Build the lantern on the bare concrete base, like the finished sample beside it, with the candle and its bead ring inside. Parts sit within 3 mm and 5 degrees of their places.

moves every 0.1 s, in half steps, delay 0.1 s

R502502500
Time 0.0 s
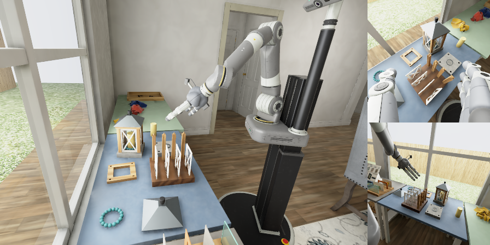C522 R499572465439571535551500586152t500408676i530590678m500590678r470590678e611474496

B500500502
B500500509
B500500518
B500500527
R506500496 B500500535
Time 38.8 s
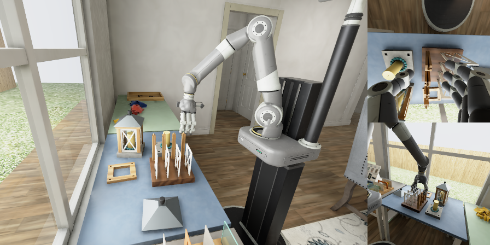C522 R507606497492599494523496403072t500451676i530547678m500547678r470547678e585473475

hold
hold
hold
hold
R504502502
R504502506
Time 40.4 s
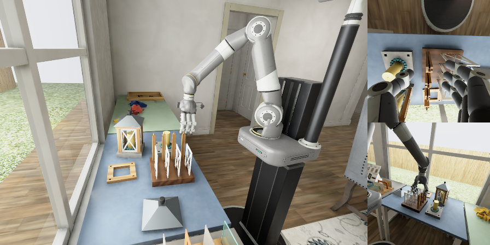C522 R507606498492599493523495403072t500451676i530547678m500547678r470547678e585474475

R500540496500498500500t500512500i500488500m500488500r500488500
R503538495t500512500i500488500m500488500r500488500
R503534497t500504499i500498500m500498500r500498500
R503528499t500513497i500493499m500493499r500493499
R503516499t500503500i500498500m500499500r500499500
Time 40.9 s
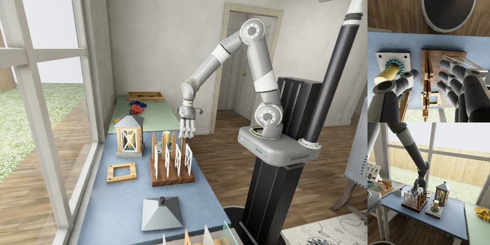C522 R507616497493599493524495403048t500463676i530534678m500534678r470534678e579476479

Rt500513497i500492499m500493499r500493499
Rt500499501i500499500m500498500r500499500
hold
Rt500508501m500491501
Rt500511500m500492501
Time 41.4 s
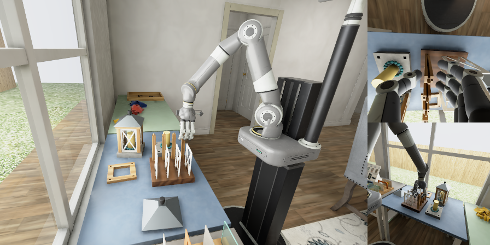C522 R507618497493599493524495403036t500470675i530530678m500530678r470530678e578477479

Rt500511500m500491500
Rm500492499
hold
Rm500493499
Rt500503500m500490499
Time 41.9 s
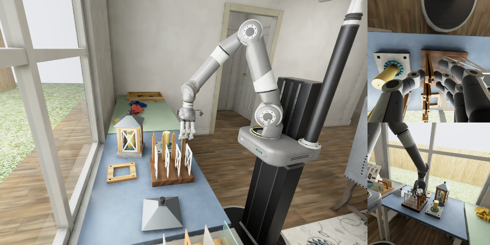C522 R507618497493599493524495403017t500480676i530530678m500520678r470531678e578477479

Rt500505500m500490499
Rt500507499m500489498
Rt500509499m500488497
Rt500510497m500487495
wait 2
R503488499
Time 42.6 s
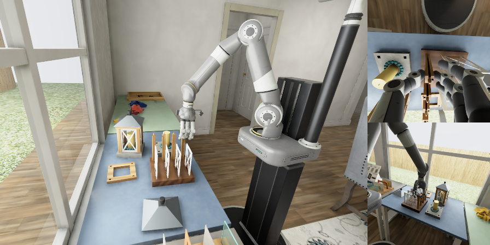C522 R507618497493599493524495403014t500481677i530530678m500518680r470531678e578477479

R503472499
R502466501500504500500
R504468502500510500500
R503474503497520501500
R502478505495530502500
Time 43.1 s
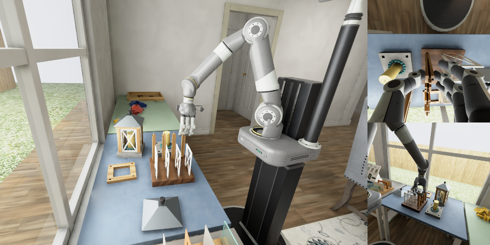C522 R507610497492599493519495402014t500481677i530530678m500519680r470531678e582475477

R501484512495534502500
R501488518495536502500
R500492520495536502500
R502496521496536500500
R502500519496536500500
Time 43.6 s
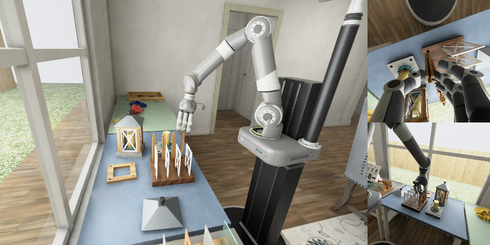C522 R507606501488599491486490402014t500481677i530530678m500519680r470531678e585474476

R501502518496536500500
R501504518495536502500
R501502518495536502500
R502502519496536500500
R501502516496536500500
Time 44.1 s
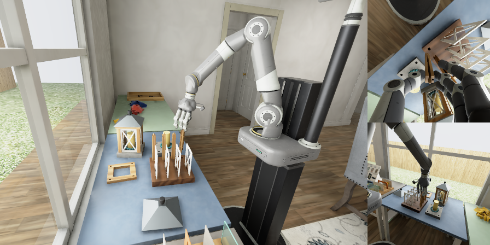C522 R506607507484598491452485413014t500481677i530530678m500519680r470531678e584474477

R500502515496536500500
R501502516494536499500
R501502516494536499500
R501502516494536499500
R501502516495534497500
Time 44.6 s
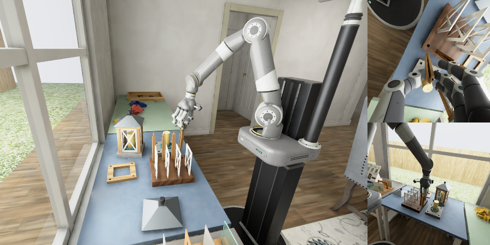C522 R506607511482598492425481436014t500481677i530530678m500519680r470531678e583475477

R501502516493534497500
R500502515492536498500
R500502515494536499500
R502502514495536497500
R502502514493536497500
